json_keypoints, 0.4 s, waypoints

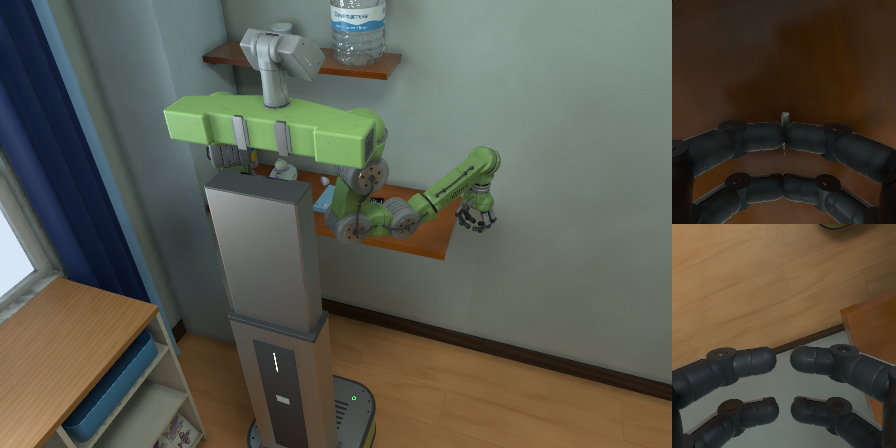R 370 -484 1079, 0 0 -100, 34 94 0, 8, tips 18 -12 130, 18 12 130, -18 12 131, -18 -11 131. L 539 493 936, 1 -1 -100, 93 -36 1, 0, tips 18 7 130, 18 -7 130, -18 -6 130, -18 5 130. Base. Camera -962 -558 2093, 73 31 -61, 36 -93 -4
{"right": {"points": [369.8, -483.8, 1199.3, 365.2, -497.1, 1079.3, 374.5, -471.2, 1079.2], "thumb": [18.4, -11.7, 130.2], "index": [18.4, 11.8, 130.4], "middle": [-18.4, 11.7, 130.6], "ring": [-18.4, -11.4, 130.6]}, "left": {"points": [537.9, 493.5, 1055.5, 548.6, 489.1, 935.7, 529.9, 496.2, 935.4], "thumb": [18.4, 6.9, 130.2], "index": [18.4, -7.0, 130.3], "middle": [-18.4, -6.1, 129.9], "ring": [-18.4, 5.5, 130.0]}, "base": [0.0, 0.0, 0.000]}

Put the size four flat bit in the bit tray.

{"right": {"points": [368.7, -484.6, 1199.1, 364.1, -497.7, 1079.1, 373.4, -472.0, 1079.1], "thumb": [18.4, -11.0, 130.2], "index": [18.4, 11.5, 130.4], "middle": [-18.4, 11.9, 130.7], "ring": [-18.4, -11.7, 130.8]}, "left": {"points": [539.2, 426.7, 1196.2, 559.4, 429.6, 1077.6, 539.6, 427.3, 1075.8], "thumb": [18.4, 2.2, 127.8], "index": [18.4, 0.9, 125.7], "middle": [-18.4, 0.9, 125.5], "ring": [-18.4, -1.5, 126.4]}}
